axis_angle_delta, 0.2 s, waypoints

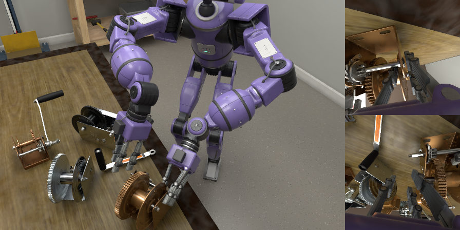R 838 -99 162, 38 -25 -89, 56 83 1, 40. L 872 70 89, 83 -19 -53, 22 98 0, 23. Camera 1415 275 907, -73 -25 -64, -32 95 1

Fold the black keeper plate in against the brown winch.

right position: -5.7 -0.5 0.0; rotation: 0.57 0.73 -0.38 11.7
left position: -0.1 0.0 0.1; rotation: -0.02 -0.14 -0.99 0.3; gripper: 0.0
